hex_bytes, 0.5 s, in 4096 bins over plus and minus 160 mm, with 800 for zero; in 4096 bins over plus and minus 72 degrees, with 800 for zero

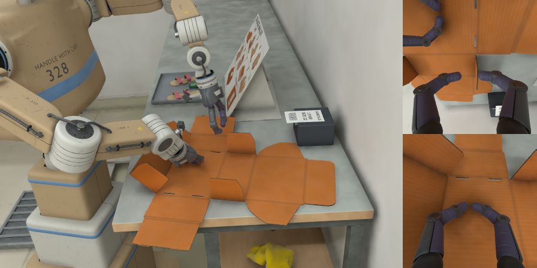R -94 711 1088, 17 70 69, 97 0 -24, 6, tips 0 -12 143, 0 11 143. L 9 637 1131, 22 97 -12, 24 7 97, 29, tips 0 23 130, 0 -23 131. Base. Camera 726, -4 49 87, 100 8 0

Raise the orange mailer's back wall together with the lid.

800808805800800800D2180072C8558008CE85D6118AC929800774827E588007ED7E48008687D6800800800
